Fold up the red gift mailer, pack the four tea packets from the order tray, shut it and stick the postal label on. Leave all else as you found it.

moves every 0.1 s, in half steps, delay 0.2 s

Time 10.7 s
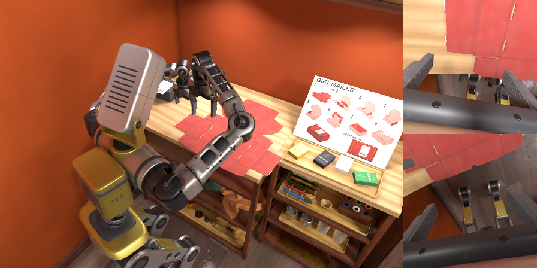C542 R499690492500600500568500427110e529663433 L478726542500600500568500427110e408688543

hold
B500500497
B500500487
B500500475
R502500498 L502500498 B500500463
B500500452
B500500442
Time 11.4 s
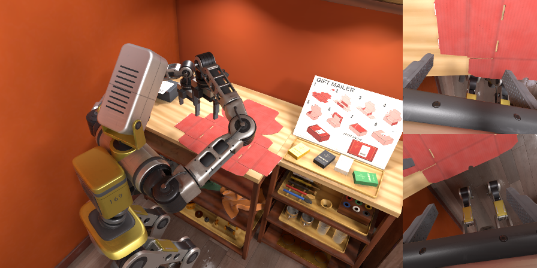C542 R502690488500600500564500423110e530663429 L484727539500600500564500423110e413688544

R500500498 L502500498 B500500435
B500500430
B500500427
B500500425
B500500426
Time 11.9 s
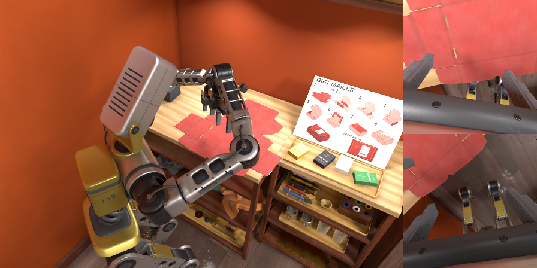C542 R517690468500600500543500410110e529663405 L512727521500600500544500410110e441688544

B500500429
R500500500 B500500435
B500500442
B500500451
L500500502 B500500461
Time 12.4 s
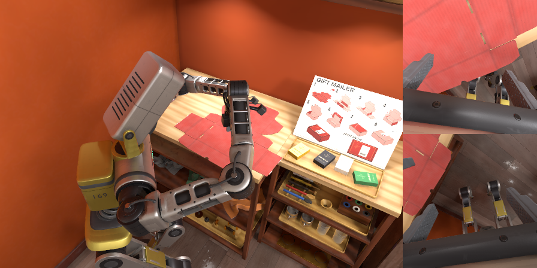C542 R527690443500600500518500402110e521663378 L536727495500600500518500402110e475688536

R500500502 B500500473
B500500485
L497500503 B504500495
R500500502 B515500500
B531500501
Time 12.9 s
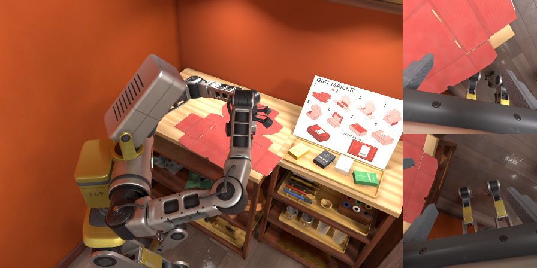C542 R528690432500600500507500400110e515663366 L544726483500600500507500400110e490688529

B542500500
B542500500
B532500500
B516500500
B503500503
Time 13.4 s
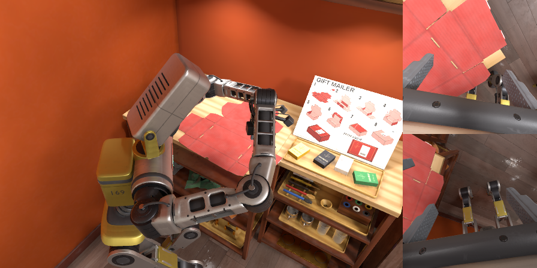C542 R547691433500600500507500400110e531663368 L562727485500600500507500400110e506688530

B498500512
B498500523
R502500502 B499500533
B500500542
L500500502 B501500551
